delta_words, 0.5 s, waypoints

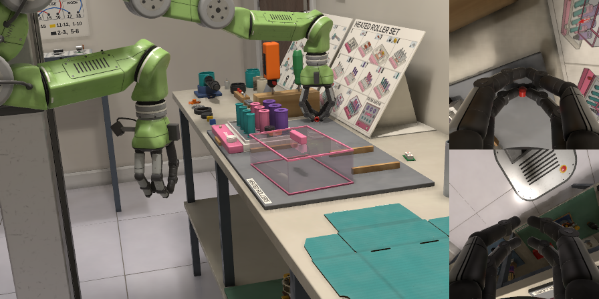R -159 428 1161, 0 100 0, 31 0 95, 9, tips 18 -12 147, 18 12 146, -18 12 146, -18 -13 147. L 241 440 1722, 1 100 3, 99 0 -17, 0, tips 18 7 144, 18 -3 143, -18 -14 146, -18 10 145. Base. Camera 1245, -2 29 96, 100 6 0

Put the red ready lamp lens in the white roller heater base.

R right 0 tipleft 1t500500500i500500500m500500500r500500500 L right 1 tipaway 0 open 10t500505503i500490504m500504501r500504502 B500500500
